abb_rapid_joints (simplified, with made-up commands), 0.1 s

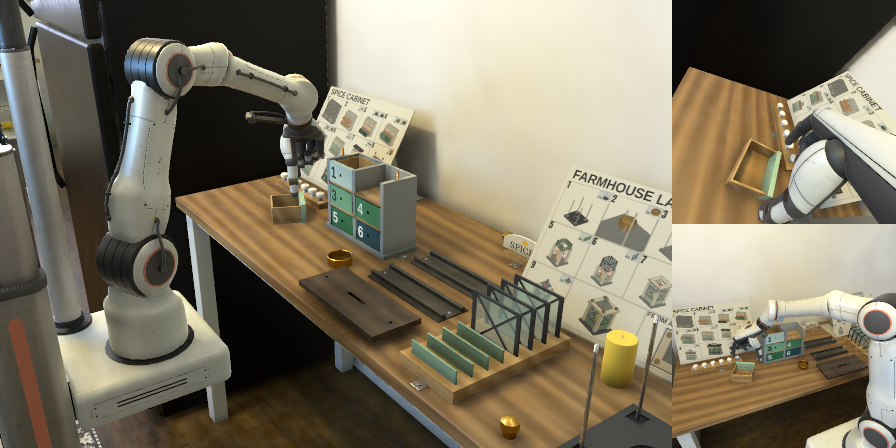R joints -23 12 101 21 45 -67, 580 329 109, 1 1 -100, 54 84 2, 78, tips 22 -1 177, 22 134 178, 8 62 105, -14 57 93, -30 55 85. Torso joints 363. Base. Camera -218 -1162 694, 48 78 -39, 85 -53 -2
MoveAbsJ [-23.4,11.7,101.1,21.5,45.4,-66.9], v10, fine, tool0;
g_MoveTo 77.9;
Set_thumb [21.6,-1.3,176.7];
Set_index [21.6,134.3,178.0];
Set_middle [8.5,61.7,105.0];
Set_ring [-14.1,57.1,93.4];
Set_little [-30.1,55.5,84.9];
Set_torso [363.1];
Set_base [0.0,0.0,0.0];

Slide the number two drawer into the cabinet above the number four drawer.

MoveAbsJ [-22.5,16.9,96.1,22.7,50.7,-76.8], v300, fine, tool0;
g_MoveTo 77.7;
Set_thumb [21.6,-1.2,176.8];
Set_middle [8.3,61.9,104.7];
Set_ring [-14.1,57.1,92.9];
Set_little [-30.4,55.2,84.7];
Set_base [-0.1,0.2,0.0];
